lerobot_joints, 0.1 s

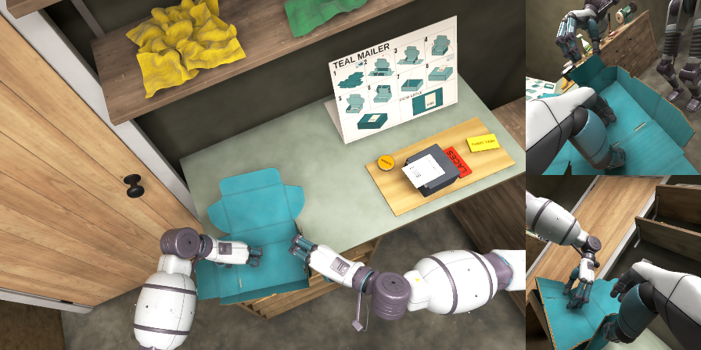R joints 67 36 -72 133 -6 -58 61, 580 114 142, 50 36 -78, 63 46 62, 56, tips 21 19 154, 30 96 155, 6 96 154. L joints 66 54 -47 90 101 -84 -77, 656 306 23, 1 -1 -100, 20 98 -1, 58, tips 22 -20 153, 30 -97 155, 6 -98 154. Torso joints 486. Base. Camera 335 148 1200, 44 0 -90, -29 -95 -15
{"right_j1.pos": 66.6, "right_j2.pos": 35.8, "right_j3.pos": -71.7, "right_j4.pos": 132.7, "right_j5.pos": -5.8, "right_j6.pos": -58.1, "right_j7.pos": 60.8, "right_grip.pos": 47, "right_thumb_x.pos": 20.9, "right_thumb_y.pos": 19.1, "right_thumb_z.pos": 153.9, "right_index_x.pos": 30.0, "right_index_y.pos": 95.9, "right_index_z.pos": 154.8, "right_middle_x.pos": 5.8, "right_middle_y.pos": 95.7, "right_middle_z.pos": 154.3, "left_j1.pos": 66.4, "left_j2.pos": 53.5, "left_j3.pos": -46.5, "left_j4.pos": 90.2, "left_j5.pos": 101.0, "left_j6.pos": -84.0, "left_j7.pos": -76.8, "left_grip.pos": 48, "left_thumb_x.pos": 21.7, "left_thumb_y.pos": -19.5, "left_thumb_z.pos": 152.9, "left_index_x.pos": 30.0, "left_index_y.pos": -97.4, "left_index_z.pos": 154.6, "left_middle_x.pos": 5.9, "left_middle_y.pos": -97.5, "left_middle_z.pos": 154.3, "t1.pos": 485.6, "forward.pos": 0.0, "left.pos": 0.0, "turn_left.pos": 0.0}

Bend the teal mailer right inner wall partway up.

{"right_j1.pos": 68.2, "right_j2.pos": 33.4, "right_j3.pos": -72.3, "right_j4.pos": 130.5, "right_j5.pos": -4.3, "right_j6.pos": -55.9, "right_j7.pos": 59.7, "right_grip.pos": 45, "right_thumb_x.pos": 20.9, "right_thumb_y.pos": 22.5, "right_thumb_z.pos": 153.3, "right_index_x.pos": 29.9, "right_index_y.pos": 95.0, "right_index_z.pos": 154.8, "right_middle_x.pos": 5.9, "right_middle_y.pos": 96.0, "right_middle_z.pos": 154.1, "left_j1.pos": 65.5, "left_j2.pos": 53.4, "left_j3.pos": -46.6, "left_j4.pos": 89.5, "left_j5.pos": 101.0, "left_j6.pos": -83.1, "left_j7.pos": -77.6, "left_grip.pos": 57, "left_thumb_x.pos": 26.1, "left_thumb_y.pos": -12.5, "left_thumb_z.pos": 153.6, "left_index_x.pos": 30.3, "left_index_y.pos": -104.6, "left_index_z.pos": 155.3, "left_middle_x.pos": 5.8, "left_middle_y.pos": -97.3, "left_middle_z.pos": 154.8, "t1.pos": 484.3, "forward.pos": -0.1, "left.pos": 0.1, "turn_left.pos": 0.0}
